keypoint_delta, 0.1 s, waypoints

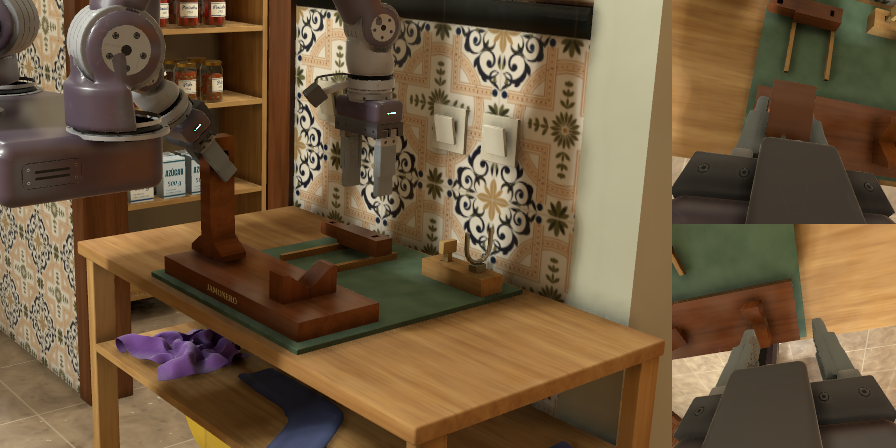R 53 344 1473, 0 100 0, 62 0 -79, 61. L -183 376 1683, 51 76 41, 63 0 -78, 34. Base. Camera 1445, 1 27 96, 100 -3 0

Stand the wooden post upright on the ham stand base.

R501500501499500499499500499 L502513502490501510506501490 B500500500
